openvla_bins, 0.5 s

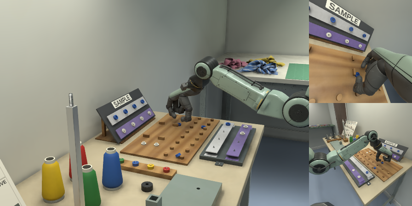R 99 69 1330, 0 96 29, -59 -23 77, 19, tips 22 30 129, 23 83 131, 8 53 89, -13 48 79. Camera 1272, -1 -96 -28

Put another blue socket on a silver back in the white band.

127 142 132 128 128 128 20 128 133 128 129 120 128 128 128 128 128 128 128
